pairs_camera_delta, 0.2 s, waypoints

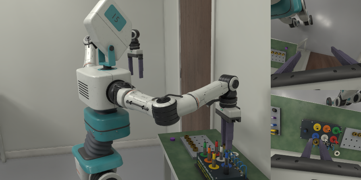R 373 223 1103, 5 97 23, -12 -23 97, 26. L 5 -99 1757, 5 97 23, -45 -18 87, 128. Base. Camera 652, -5 -97 -23

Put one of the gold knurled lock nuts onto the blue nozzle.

R: position x=+1 y=+3 z=-2 rotation rx=-0.1 ry=-3.1 rz=-0.8 grip=-6 | L: position x=+0 y=+0 z=+0 | base forward=+0 left=+0 turn_left=+0.0
